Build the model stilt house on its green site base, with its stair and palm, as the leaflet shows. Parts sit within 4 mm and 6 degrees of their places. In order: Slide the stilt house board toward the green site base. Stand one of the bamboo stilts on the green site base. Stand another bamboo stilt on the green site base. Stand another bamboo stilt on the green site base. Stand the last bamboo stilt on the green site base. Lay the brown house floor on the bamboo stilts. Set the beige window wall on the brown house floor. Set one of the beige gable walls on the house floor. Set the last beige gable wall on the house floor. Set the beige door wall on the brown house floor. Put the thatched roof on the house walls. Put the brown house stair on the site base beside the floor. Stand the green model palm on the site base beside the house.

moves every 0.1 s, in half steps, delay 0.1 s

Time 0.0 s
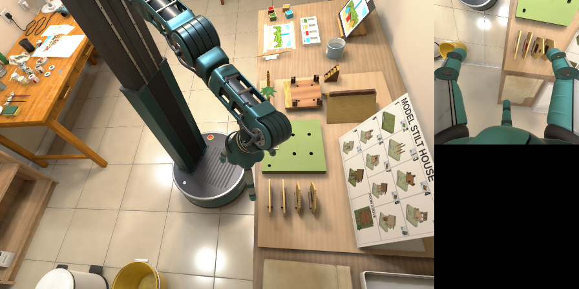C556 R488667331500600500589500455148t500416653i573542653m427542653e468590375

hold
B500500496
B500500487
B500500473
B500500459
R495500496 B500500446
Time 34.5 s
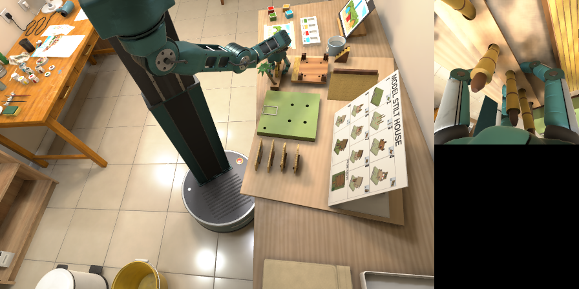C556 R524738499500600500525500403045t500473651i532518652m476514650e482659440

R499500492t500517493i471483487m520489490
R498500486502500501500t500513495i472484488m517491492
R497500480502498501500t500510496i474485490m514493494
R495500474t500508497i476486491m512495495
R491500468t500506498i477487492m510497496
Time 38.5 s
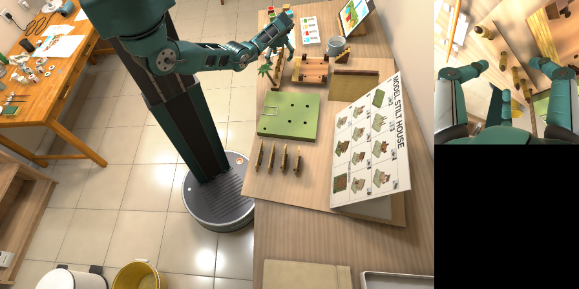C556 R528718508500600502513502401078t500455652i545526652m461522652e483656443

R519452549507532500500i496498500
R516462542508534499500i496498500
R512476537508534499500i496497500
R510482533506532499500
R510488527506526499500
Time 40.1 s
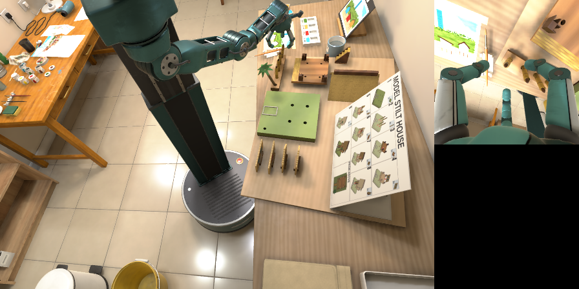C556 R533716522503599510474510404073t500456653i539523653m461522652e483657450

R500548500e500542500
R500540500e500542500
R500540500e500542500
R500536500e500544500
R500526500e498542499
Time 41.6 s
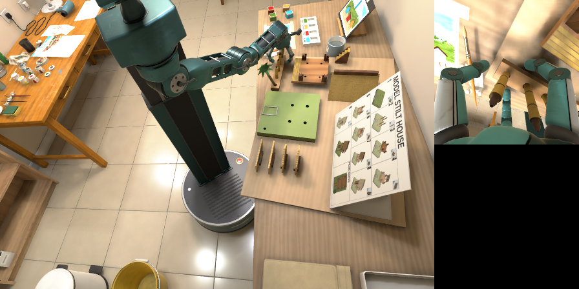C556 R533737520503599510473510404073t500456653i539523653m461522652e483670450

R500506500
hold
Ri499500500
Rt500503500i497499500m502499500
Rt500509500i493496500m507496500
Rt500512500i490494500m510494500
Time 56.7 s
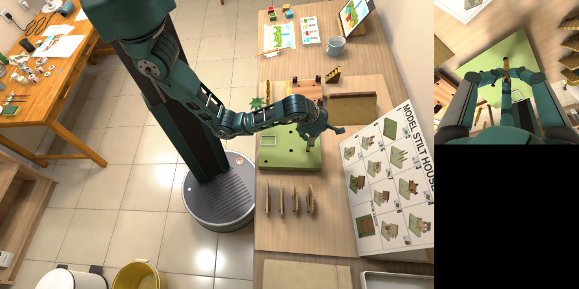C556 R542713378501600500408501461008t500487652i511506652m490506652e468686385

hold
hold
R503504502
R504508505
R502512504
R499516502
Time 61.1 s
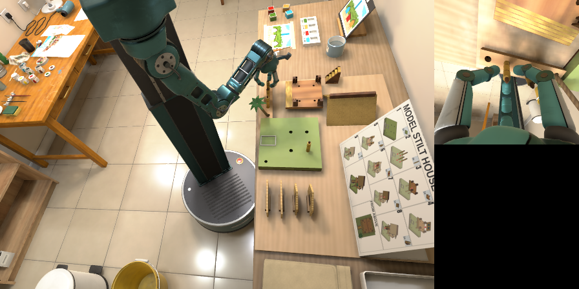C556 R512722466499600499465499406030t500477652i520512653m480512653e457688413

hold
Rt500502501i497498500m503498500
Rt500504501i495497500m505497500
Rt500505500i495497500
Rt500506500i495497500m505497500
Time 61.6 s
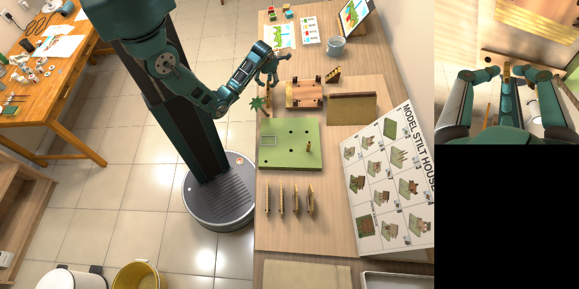C556 R512722466499600499465499406026t500479653i518510653m482510653e457688412

Rt500506500i495497500m505497500
Rt500506500i494497500m505497500
Rt500506499i494497499m505497499
Rt500502499i498499499m502499499
Rt500507496i490495494m509495494
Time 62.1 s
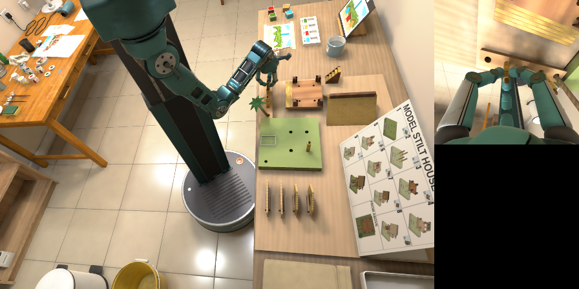C556 R512722466499600499465499406011t500486653i512507654m488507653e457688412

Rt500513493i483490489m517490490
R500496500t500517490i479488485m521488486
R500472500t500516491
R502444497i480488486
R522426481502508497500i480489487
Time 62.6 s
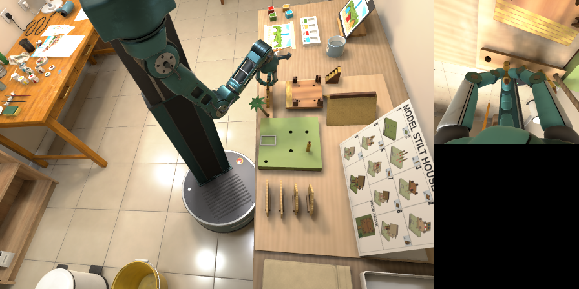C556 R512719466499600499465499406008t500488652i510506652m489506652e459687414

R540426460504516495500
R547446430502524497500
R542468407501528498500
R533486392500530500500
R524492388499530502500
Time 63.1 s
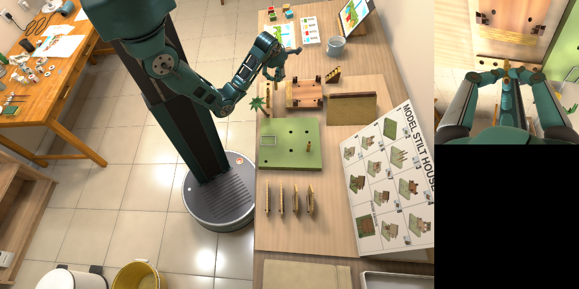C556 R521705450502600502449502414008t500488652i510506652m489506652e463687408

R517496388498530503500
R514496388498530503500
R511498386499528502500
R508498386497528500500
R505500384497530500500
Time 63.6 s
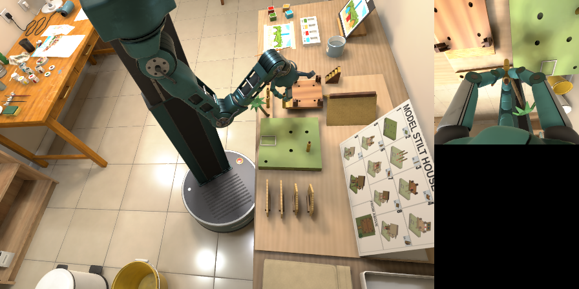C556 R525704424500600501430501429008t500488652i510506652m489506652e462688400

R503500385497530500500
R503504385498528499500
R504508388498528499500
R502518397497526500500
R500526410497524500500
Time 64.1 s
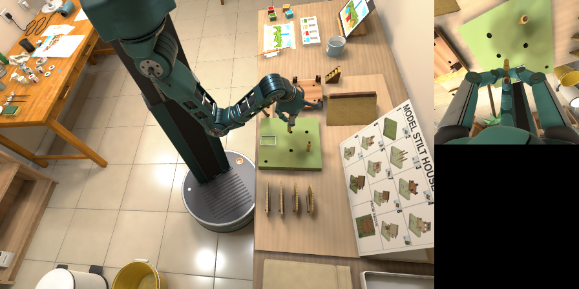C556 R526705391501600501412501452008t500488652i510506652m489506652e459689389

R500538440497516500500
R500542470
R499528492500502500500
R500510500
hold
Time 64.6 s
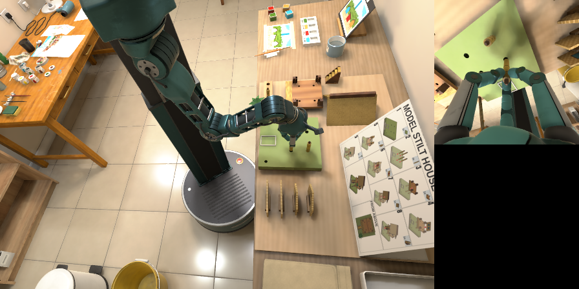C556 R526713380500600500408500461008t500488652i510506652m489506652e455690388

R500500500
R500500500
R502502501
R502508501
R502512501
R500516500
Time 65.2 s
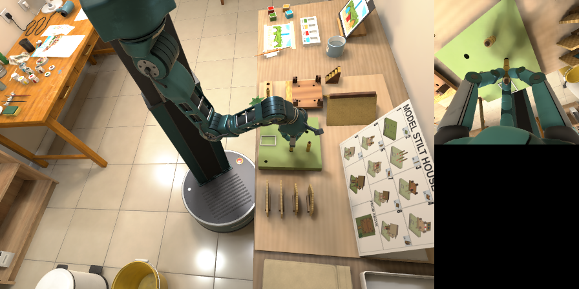C556 R526714380500600500408500461008t500488652i510506652m489506652e455690388

R500520500
R500524500
R500522500
R500520500500500500500
R500514500
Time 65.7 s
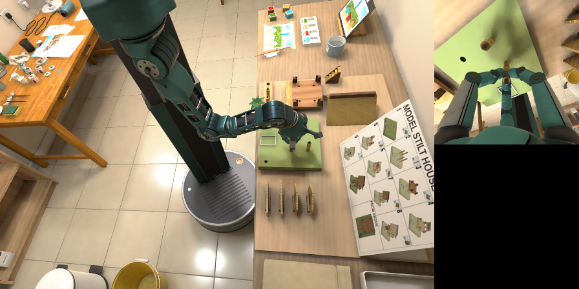C556 R526720380500600500408500461008t500488652i510506652m489506652e453691389

R500510500
hold
hold
hold
Rt500508496i490494494m510494494
R500502500t500501500i499500500m501500500
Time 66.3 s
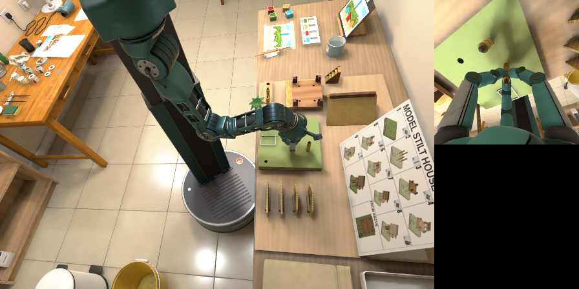C556 R526721380500600500408500461010t500487652i511506652m488507652e452691389

Rt500499500i501500500m499500500
R500496500t500498500i501501500m499501500
R500472500t500498499i501501499m499501499
R499446504t500498499i502501499m498501499
R501428526502492501500t500492500i508505500m493504500
R501428553502484501500
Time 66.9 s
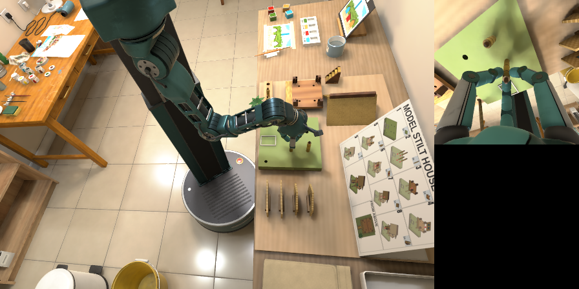C556 R526714381500600500408500460015t500484652i513508652m486508652e454691389

R500442580502476504500
R496462599504472505500
R494474608504470505500
R494480608502468504500
R493484610502468504500
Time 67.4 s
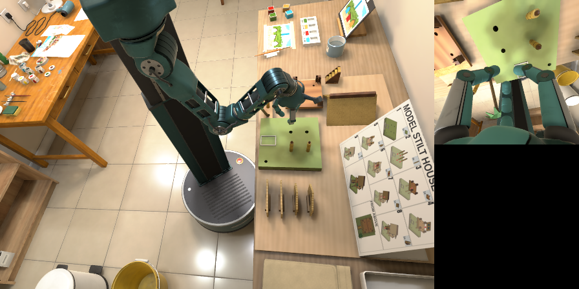C556 R525702404497600502420499440030t500477652i520512653m480511652e463688393

R487488610503468502500
R479496609504468501500
R471506606503466500500
R463518602501466496500
R457526598501466496500
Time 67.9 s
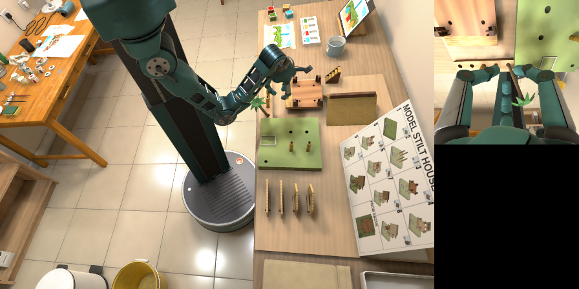C556 R519702435496600501444499417030t500477652i520512653m480511652e464687404

R453536593502466494500
R457546585502468494500
R469562562501478496500
R482572534500488497500
R490568513
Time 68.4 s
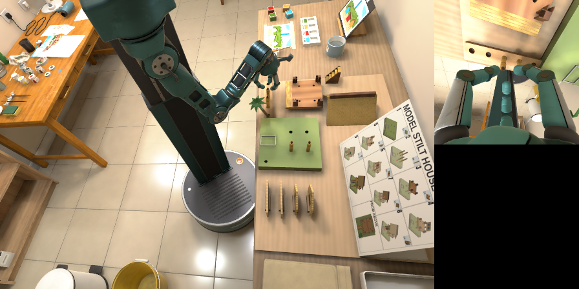C556 R510716453500600500464500407030t500477652i520512653m480511652e454690407

R498552503501498498500
R500528500
hold
hold
hold
hold
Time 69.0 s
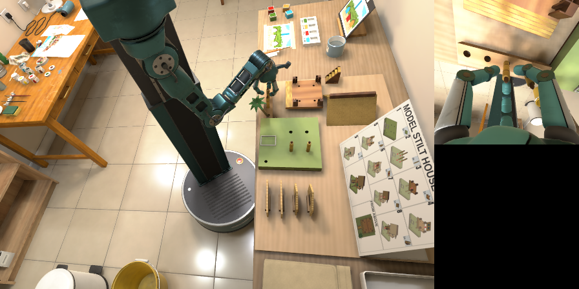C556 R510723454501600500465500406030t500477652i520512653m480511652e451691405

R503500500499500502500
R504500501498500503500
R503500502496502502500
hold
hold
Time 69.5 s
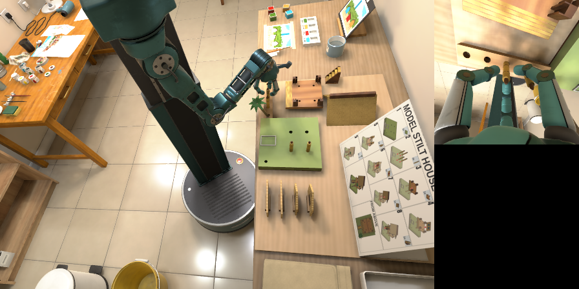C556 R510723454499600498464498407030t500477652i520512653m480511652e453690406

hold
Rt500505500i495497500m504498500
hold
Rt500505500m504498500
Rt500505500i495497500m504497500
Rt500505500i495497500m504498500
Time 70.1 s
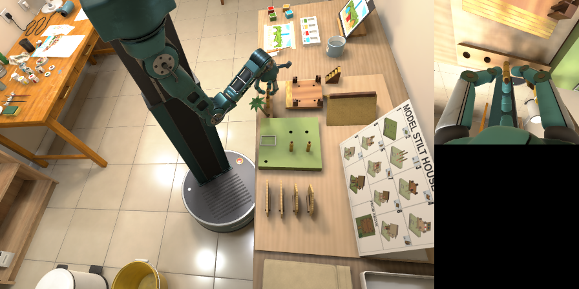C556 R510723454499600498464498407019t500483652i515509653m484509652e453690406

Rt500505500i495497500m504497500
Rt500505500i495497500m505497500
Rt500501500i499499500m501500500
Rt500505497i491495495m508495495
Rt500511493i484491489m515491490
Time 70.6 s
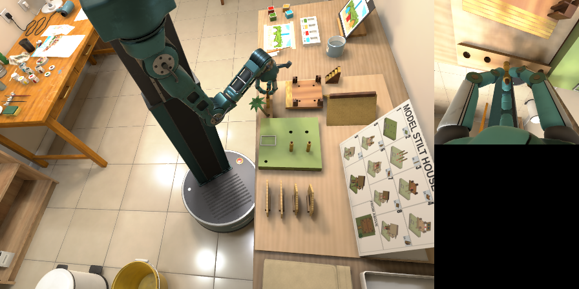C556 R510722454499600498464498407011t500487653i511507653m487507653e453690406

Rt500516491i479488485m520488486
Rt500515492
R500484500i481489487
R500458500m519489488
R513436492503502500500
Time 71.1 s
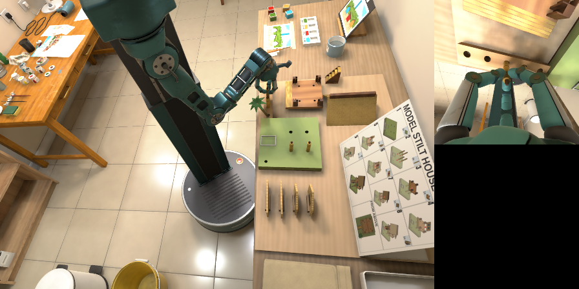C556 R510720454499600498464498407008t500488652i510506652m488507652e453690407

R534428475504510498500
R549438451503518500500
R555462426500524500500
R555484409500526500500
R554492401499528502500
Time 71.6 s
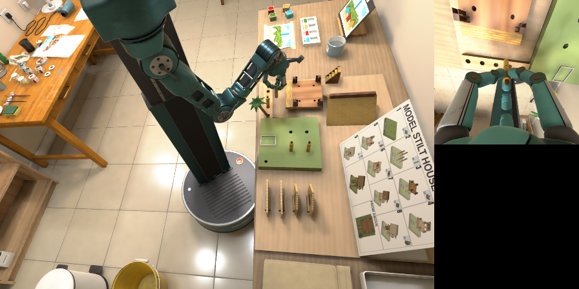C556 R522706440500600501450501414008t500488652i510506652m488507652e463687405

R553496399497528500500
R553498402497528500500
R556500405498526499500
R559500404500526497500
R554506408500526497500
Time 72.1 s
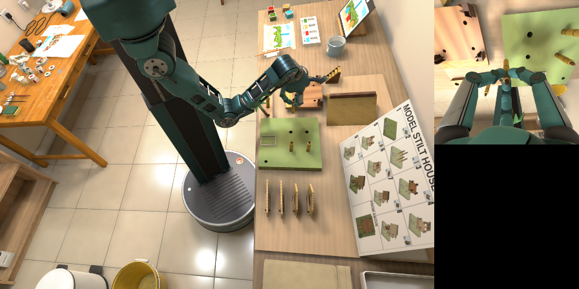C556 R535706417500600500432500427008t500488652i510506652m488507652e468686399

R551514415498524499500
R538528436498518499500
R521538466498510499500
R507536488
R500518497
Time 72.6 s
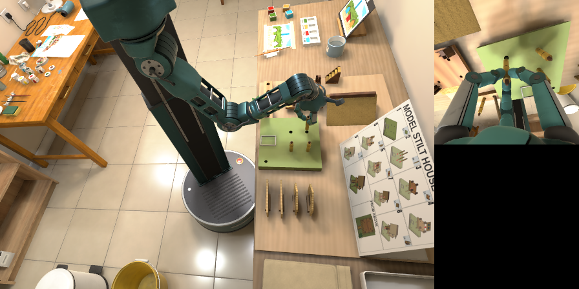C556 R545713400500600500421500439008t500488652i510506652m488507652e471684392

hold
hold
hold
R504504501502500504500
R507508500504500505500
